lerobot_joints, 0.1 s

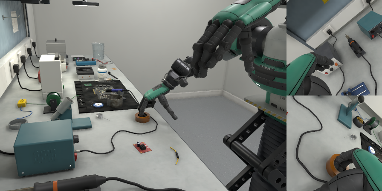R joints 39 50 -47 125 24 -88 65, 469 -176 866, 0 -1 -100, 98 -18 0, 96, tips 72 -30 100, 21 92 127, 4 75 125, -10 40 66, -22 39 59. L joints 102 64 -62 108 77 -93 40, 506 270 1172, 0 0 -100, -100 0 0, 96, tips 15 12 123, 21 -106 124, 4 -106 125, -13 -107 122, -28 -104 102. Torso joints 249. Camera 784 639 1268, -30 -89 -34, -95 30 4
{"right_j1.pos": 38.6, "right_j2.pos": 49.6, "right_j3.pos": -46.9, "right_j4.pos": 124.9, "right_j5.pos": 23.9, "right_j6.pos": -88.2, "right_j7.pos": 64.5, "right_grip.pos": 100, "right_thumb_x.pos": 71.9, "right_thumb_y.pos": -29.7, "right_thumb_z.pos": 99.7, "right_index_x.pos": 21.1, "right_index_y.pos": 92.2, "right_index_z.pos": 126.8, "right_middle_x.pos": 3.9, "right_middle_y.pos": 75.4, "right_middle_z.pos": 125.0, "right_ring_x.pos": -9.8, "right_ring_y.pos": 40.3, "right_ring_z.pos": 66.3, "right_little_x.pos": -21.6, "right_little_y.pos": 39.4, "right_little_z.pos": 59.1, "left_j1.pos": 101.9, "left_j2.pos": 64.3, "left_j3.pos": -61.5, "left_j4.pos": 107.9, "left_j5.pos": 77.1, "left_j6.pos": -93.3, "left_j7.pos": 39.8, "left_grip.pos": 100, "left_thumb_x.pos": 15.1, "left_thumb_y.pos": 12.0, "left_thumb_z.pos": 123.1, "left_index_x.pos": 21.1, "left_index_y.pos": -105.7, "left_index_z.pos": 124.2, "left_middle_x.pos": 4.0, "left_middle_y.pos": -106.2, "left_middle_z.pos": 125.3, "left_ring_x.pos": -12.5, "left_ring_y.pos": -106.9, "left_ring_z.pos": 121.5, "left_little_x.pos": -28.1, "left_little_y.pos": -104.4, "left_little_z.pos": 102.2, "t1.pos": 249.0}

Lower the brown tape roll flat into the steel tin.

{"right_j1.pos": 38.8, "right_j2.pos": 49.5, "right_j3.pos": -46.8, "right_j4.pos": 124.8, "right_j5.pos": 24.2, "right_j6.pos": -88.4, "right_j7.pos": 64.4, "right_grip.pos": 100, "right_thumb_x.pos": 71.8, "right_thumb_y.pos": -30.2, "right_thumb_z.pos": 99.4, "right_index_x.pos": 23.8, "right_index_y.pos": 99.6, "right_index_z.pos": 125.3, "right_middle_x.pos": 3.5, "right_middle_y.pos": 66.4, "right_middle_z.pos": 122.6, "right_ring_x.pos": -9.9, "right_ring_y.pos": 40.3, "right_ring_z.pos": 66.4, "right_little_x.pos": -21.4, "right_little_y.pos": 39.3, "right_little_z.pos": 58.3, "left_j1.pos": 101.9, "left_j2.pos": 64.3, "left_j3.pos": -61.5, "left_j4.pos": 107.8, "left_j5.pos": 77.1, "left_j6.pos": -93.3, "left_j7.pos": 39.8, "left_grip.pos": 100, "left_thumb_x.pos": 15.1, "left_thumb_y.pos": 12.0, "left_thumb_z.pos": 123.1, "left_index_x.pos": 21.1, "left_index_y.pos": -105.7, "left_index_z.pos": 124.2, "left_middle_x.pos": 4.0, "left_middle_y.pos": -106.2, "left_middle_z.pos": 125.3, "left_ring_x.pos": -12.5, "left_ring_y.pos": -106.9, "left_ring_z.pos": 121.5, "left_little_x.pos": -28.1, "left_little_y.pos": -104.4, "left_little_z.pos": 102.2, "t1.pos": 249.0}
